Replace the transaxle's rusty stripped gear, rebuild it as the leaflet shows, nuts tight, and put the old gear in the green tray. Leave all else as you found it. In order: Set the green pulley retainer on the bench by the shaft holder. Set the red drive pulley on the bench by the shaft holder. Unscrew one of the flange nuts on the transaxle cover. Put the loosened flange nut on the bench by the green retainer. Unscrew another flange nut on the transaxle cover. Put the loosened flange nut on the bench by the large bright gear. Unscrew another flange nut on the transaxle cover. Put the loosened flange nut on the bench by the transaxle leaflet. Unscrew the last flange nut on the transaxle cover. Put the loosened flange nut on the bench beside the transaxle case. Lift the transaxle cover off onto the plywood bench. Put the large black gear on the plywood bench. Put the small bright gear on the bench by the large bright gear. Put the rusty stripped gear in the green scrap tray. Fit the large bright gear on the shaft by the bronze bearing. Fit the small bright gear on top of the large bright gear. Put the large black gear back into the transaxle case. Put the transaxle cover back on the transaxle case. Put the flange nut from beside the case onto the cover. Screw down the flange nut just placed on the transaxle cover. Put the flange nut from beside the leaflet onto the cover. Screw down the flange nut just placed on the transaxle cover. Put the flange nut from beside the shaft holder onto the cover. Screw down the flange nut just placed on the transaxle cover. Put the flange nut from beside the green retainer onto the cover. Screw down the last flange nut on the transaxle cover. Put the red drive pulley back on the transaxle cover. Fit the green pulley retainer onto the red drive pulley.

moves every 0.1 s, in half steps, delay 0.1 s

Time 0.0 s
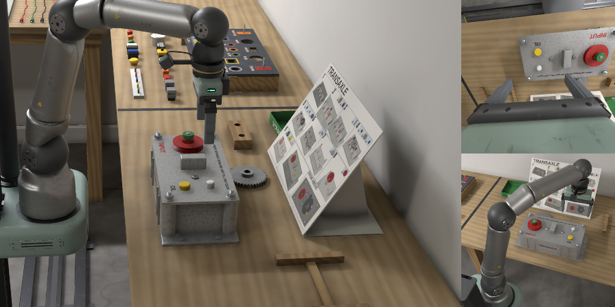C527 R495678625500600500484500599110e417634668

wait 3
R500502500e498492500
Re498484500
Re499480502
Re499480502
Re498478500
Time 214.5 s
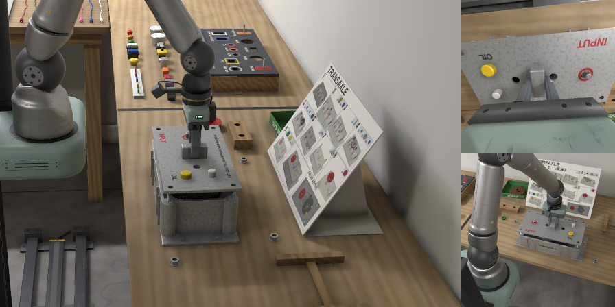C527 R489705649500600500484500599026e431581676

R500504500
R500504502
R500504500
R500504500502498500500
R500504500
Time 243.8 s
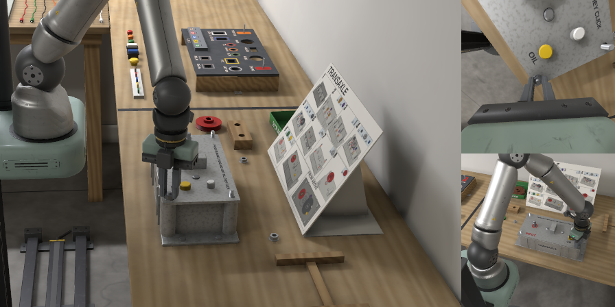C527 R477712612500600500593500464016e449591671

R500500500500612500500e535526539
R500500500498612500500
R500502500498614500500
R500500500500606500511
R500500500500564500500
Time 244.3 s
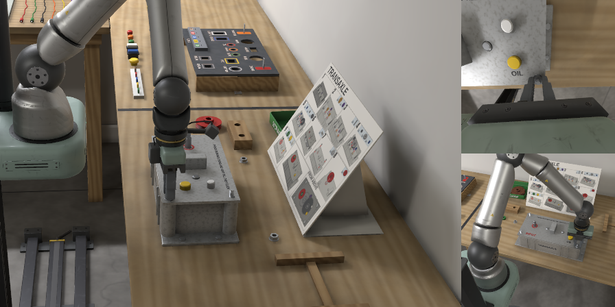C527 R477712612500600500511500401016e458598681

R500500500498522500500
hold
R500502500500490500500
R500502500500450500500
R500500500500408500500
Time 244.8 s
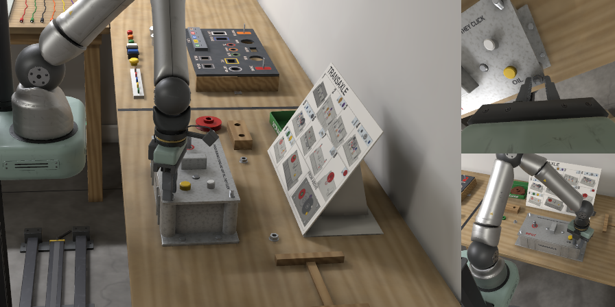C527 R477712612500600500484500401027e460600683

R500498500500390500500
R500500500500388500500
R500500500500386500500
R500500500500386500500
R500500500500388502500
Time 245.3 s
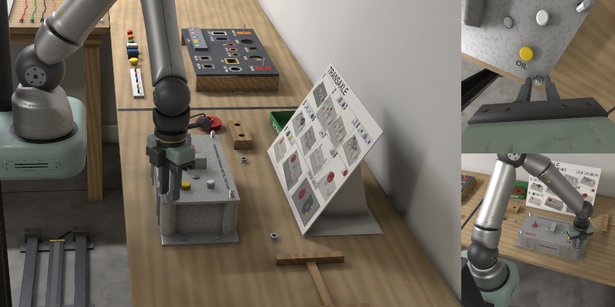C527 R477712612500600500567500425027e451593674

R500500500500388500500
R500498500500386500500
R500498500500386500500
R502500500500388500500
R500500500500388500500
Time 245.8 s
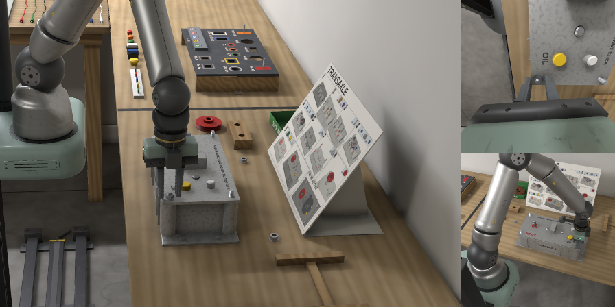C527 R477712612500600500594500535027e443589666

R500500500500386500500
R500500500500386502500
R500500500500388500500
R500500500500388500500e485496483
R500500500500388500500
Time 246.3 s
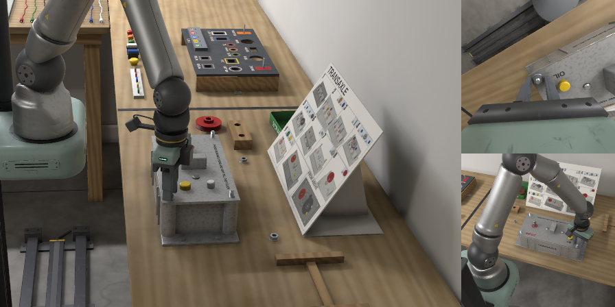C527 R477712612500600500512500599027e437587658

R500500502500386500500
R498500499500386500500
R500500500500388500500
R502500500500388500500
R500500500500386500500
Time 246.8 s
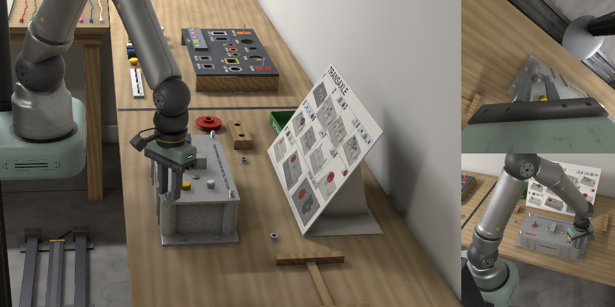C527 R477712612500600500424500565027e432587652

R500500500500386500500
R500500500500396500500
R500500500500436498500
R500500500500478498500
hold
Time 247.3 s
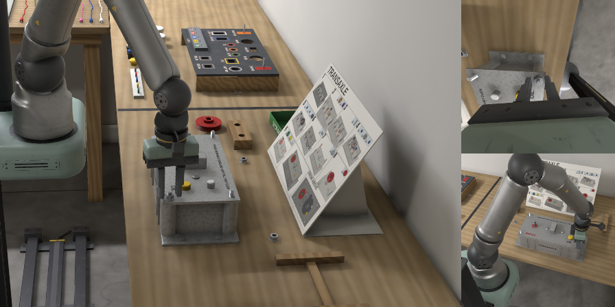C527 R477712612500600500405500468027e428587647

hold
R500500500500500500473
hold
hold
hold
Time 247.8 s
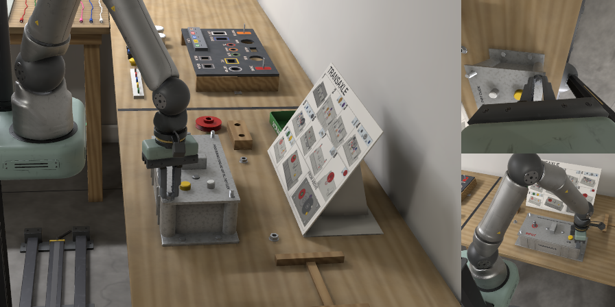C527 R477712611500600500406500466016e427587647

R502500501500526500500
R502500501500570500500
R502500501500600500500
R502500501500610500500
R502500501500610500500
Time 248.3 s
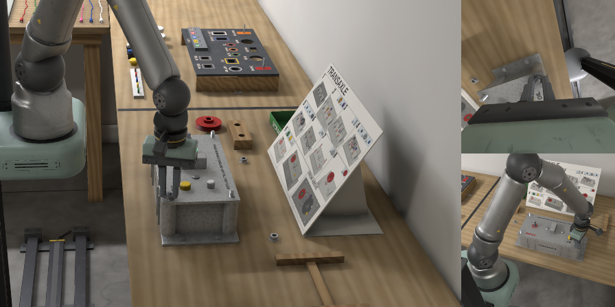C527 R477712611500600500402500521016e430587650

R502500501500610500500
R502500501500612498500
R502500501500612498500
R502500500500610498500
R502500500500610500500
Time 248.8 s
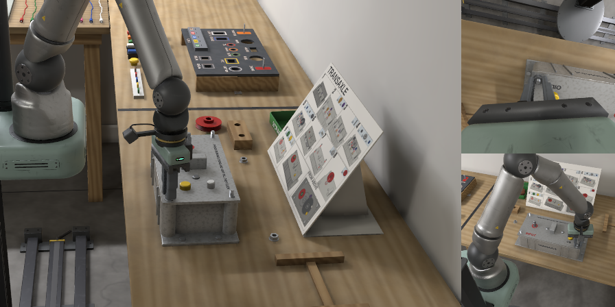C527 R477712612500600500469500595016e434587655

R502500500500612500500
R502500501500610498500e525506527
R502500501500610498500
R502500500500610498500
R502500500500610500500
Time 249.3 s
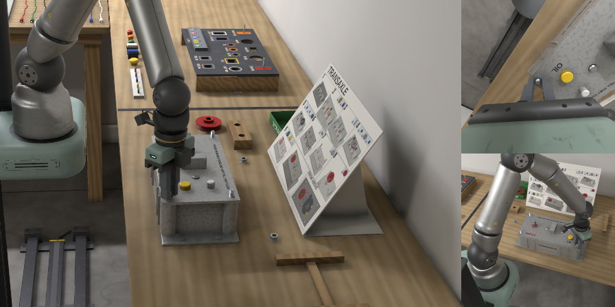C527 R477712612500600500559500581016e440588662

R502500500500610500500
R502502500500608498500
R500502500500608498500
R500502500500610500500
R500502500500610500500
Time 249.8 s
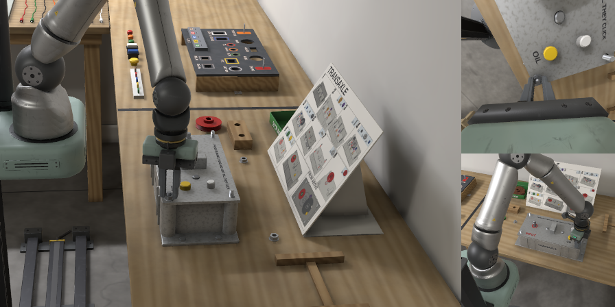C527 R477712612500600500598500479016e447591669

R500502500500592500500
R500500500500562500500
R500500500500542500500
R500500500500538500500e515510517
R500500500500538500500
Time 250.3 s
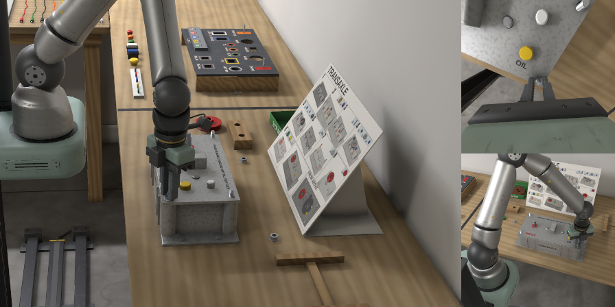C527 R477712612500600500564500423016e452594675

R500500500500538500500
R500500500500530500500
R500500500498518500500
hold
R500500500500504500500
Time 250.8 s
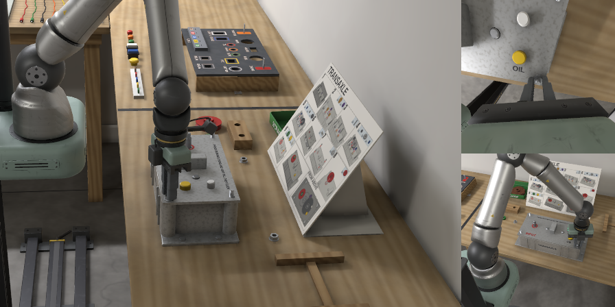C527 R477712612500600500545500411016e455596678

hold
hold
R500500500500504500515
hold
hold
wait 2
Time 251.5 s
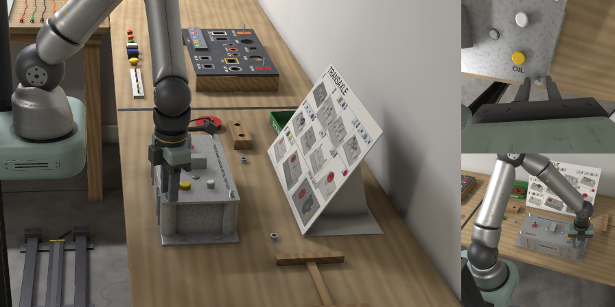C527 R477712612500600500543500410031e455596678

hold
R500478500500478500500
R504458499500454500500
R519458501500446500500
R538468503500442500500
R561480503500430500500
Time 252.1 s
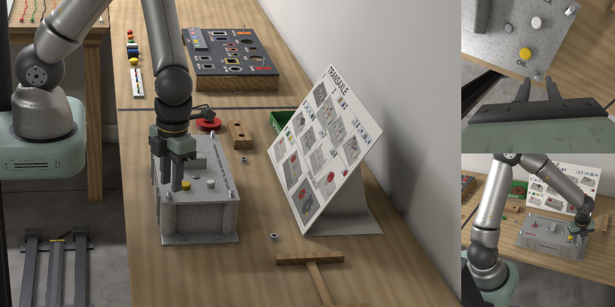C527 R479706612500600500566500425031e450592678

R575490504500422500500
R583500504500418500500
R583502504500416500500
R583504502500418500500
R583508504500418500500
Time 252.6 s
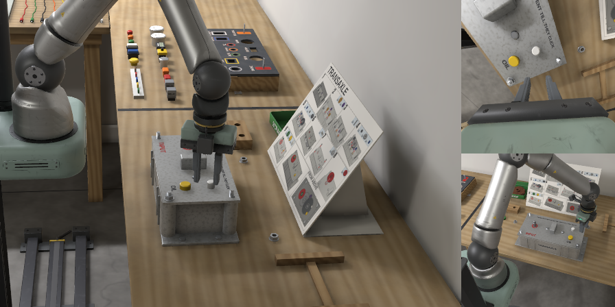C527 R499703613500600500600500490031e453595673

R582512504500416500500
R581516502500416500500
R577526503500418500500
R575536504501416498500
R567546504501416498500e536548472
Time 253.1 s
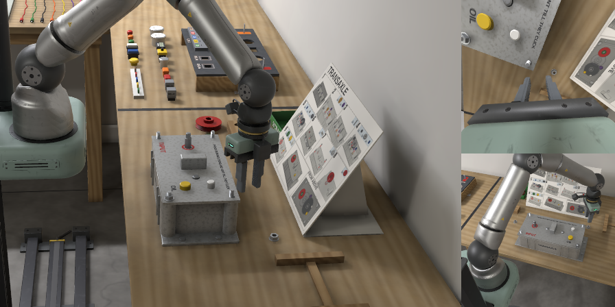C527 R522707614499600500576501565031e463604666

R556556502500418500500
R542568504500418500500
R529572501500420498500
R516562500500434498500
R506548500500452498500
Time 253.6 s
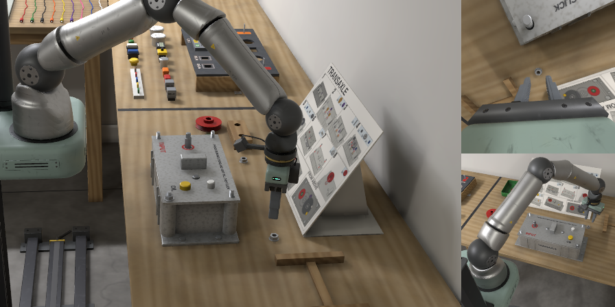C527 R536724614500600500507500600031e471618657

R500524500500474498500
hold
hold
R500500500500500500500
R500502500
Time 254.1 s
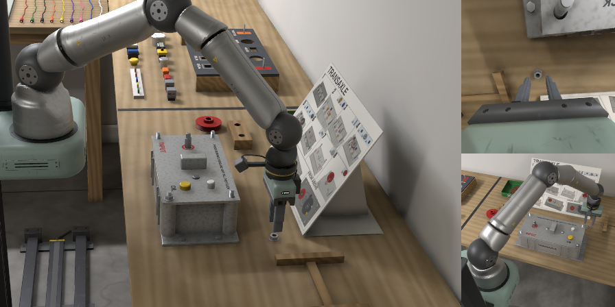C527 R537730614500600500484500599031e472621654

R500514500
R500526500
R500530500
R500526500
R500516500
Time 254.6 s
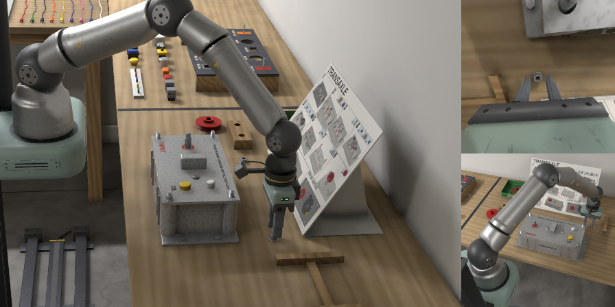C527 R537735614500600500484500599031e474624653

R500508500
R500504500
hold
R500500500500500500469
hold
